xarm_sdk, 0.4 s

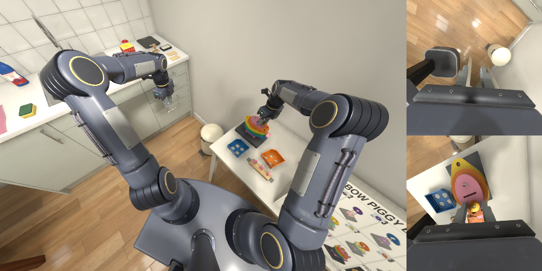R 585 -111 155, 0 0 -100, 70 -71 0, 34. L 469 401 219, 0 0 -100, 100 0 0, 29. Base. Camera 38 27 749, 49 19 -85, 37 -93 0
right.set_servo_cartesian([585.4, -111.2, 155.4, 179.8, -0.1, 44.7])
right.set_gripper_position(266)
left.set_servo_cartesian([469.1, 400.6, 219.2, -179.8, 0.1, 90.0])
left.set_gripper_position(221)
base.move(0.0, 0.0, 0.0)

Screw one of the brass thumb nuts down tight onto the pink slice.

right.set_servo_cartesian([584.9, -111.3, 155.3, 180.0, 0.0, 99.3])
base.move(0.0, 0.1, 0.0)
